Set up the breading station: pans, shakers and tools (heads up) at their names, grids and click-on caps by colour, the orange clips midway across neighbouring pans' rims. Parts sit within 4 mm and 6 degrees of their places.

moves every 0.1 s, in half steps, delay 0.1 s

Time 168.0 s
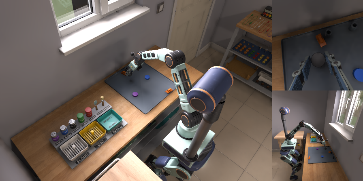C549 R496813571467589531569500572043e562704487

R442458423499486498500
R437464420500484500500
R438470419500484500500
R438476419500486500500
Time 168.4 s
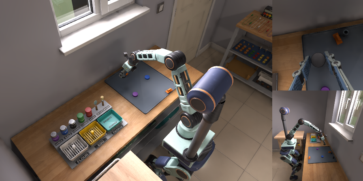C549 R483803554465589528561500579043e560698477

R437480417500486500500
R436482416498484501500
R436482416497484500500
R436484418500484500500
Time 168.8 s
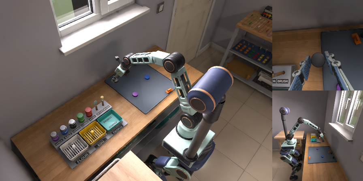C549 R469798536462589524552500585043e557695470

R434484417500484500500
R436482416500486500500
R437482417498486501500
R436484415498484501500
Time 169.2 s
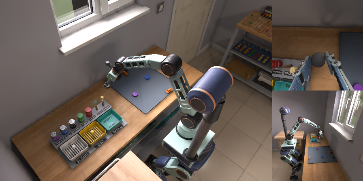C549 R455794518460590519542500591043e553695464

R436484418500484500500
R437484417500484500500
R435484414500484500500
R437484417500486500500
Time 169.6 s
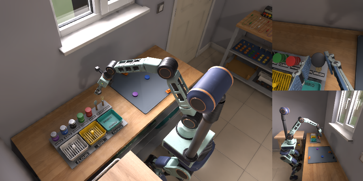C549 R443791502458590515533500595043e547696459

R434484417500486503500
R436484416500484503500
R437488417500484500500
R436492418500486500500
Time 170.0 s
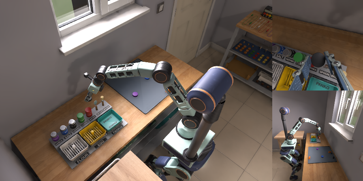C549 R427787481456589509520500598043e540699454

R433500415498486501500
R436506416500486503500
R438522421500488503500
R442538426498490501500
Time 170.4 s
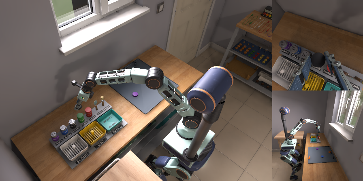C549 R413787462456590504510500600043e530707450

R458554446
R472560463
R486552483
R495536497
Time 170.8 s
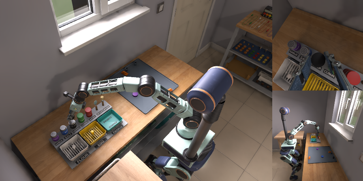C549 R404798450456590502505501600043e521717445

R500518500
R500506500502500499500
hold
hold
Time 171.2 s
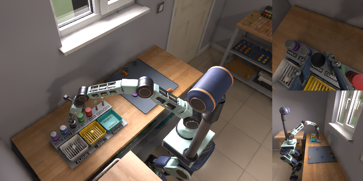C549 R403803449455589502505501600043e520718445

R501506502
R501510502498500501500
R500514500
R500516500
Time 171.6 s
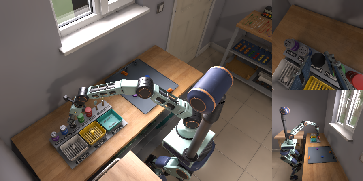C549 R403804449455589502505500600043e520719445

R500520500
R500522500
R500526500
R499528498
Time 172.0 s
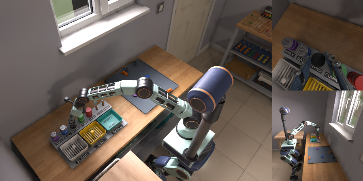C549 R403808449455589502505501600043e519720445

R500530500
R500538500
R500540500
R500538500
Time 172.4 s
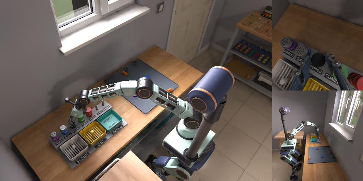C549 R403809449454589502505500600043e519720445

R500526500
R500512500
R500498500
R500486500
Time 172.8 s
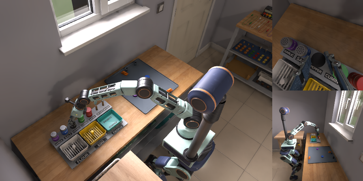C549 R403809449454589502505501600043e519720445

R500484500
hold
hold
hold
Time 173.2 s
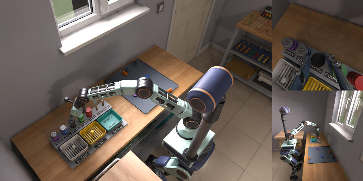C549 R403807449455589502505501600043e519720445

R500498500
R500502500
R500508500
R500510500
R500506500
R500502500500500500510
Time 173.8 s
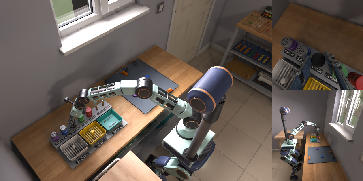C549 R403809449455589502505501600043e519720445

hold
hold
hold
hold
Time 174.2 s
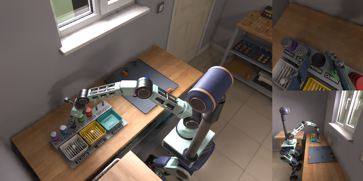C549 R403809449455589502505501600053e519720445

hold
hold
R502484499
R503464500
R508440506
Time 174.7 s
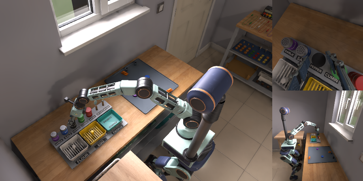C549 R403807449455589502505501600053e519720445

R518428519
R539432541500504500500
R559448563500510500500
R573466577501520502500
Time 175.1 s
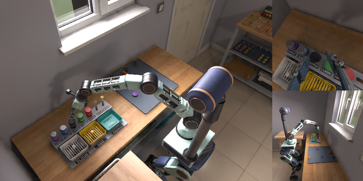C549 R409793455455589503507500600053e525712447

R577480579501528502500
R578492576500534500500
R577498579500538500500
R577504579502538499500
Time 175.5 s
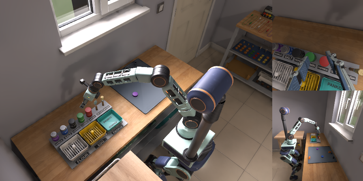C549 R426789473455588513529501596053e538700448

R577506579502538499500
R577508579503538500500
R577510579501538502505
R578510576501538502500
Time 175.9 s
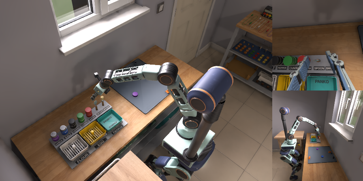C549 R443790490460588526555500584053e547693446

R577510579502538499500
R577508579502538499500
R579510577502538499500
R579510577503538500500
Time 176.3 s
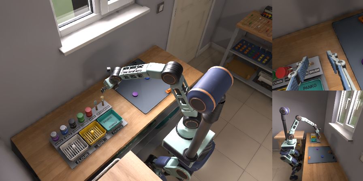C549 R460792507468588536576501565058e552690445

R577508579503538500500
R576508577503538500500
R578510576503538500500
R578510576503538500500
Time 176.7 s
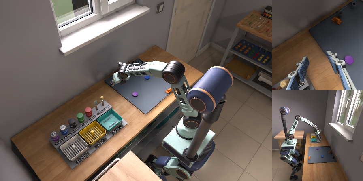C549 R477794524479587545591501541058e553690446

R579510577502538499500
R580508579502538499500
R579508577503538500500
R578508576503538500500
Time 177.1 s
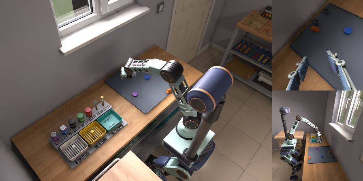C549 R494796541492586550599501514058e552691448

R577510579503538500500
R575514576503538500500
R576516574502538499500
R578522576503538497500
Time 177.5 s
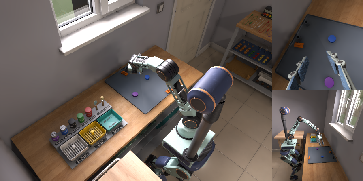C549 R511798557507586551599501485058e547695454

R575530576504536499500
R571544571503530500500
R566554565503524500500
R550566552503516500500
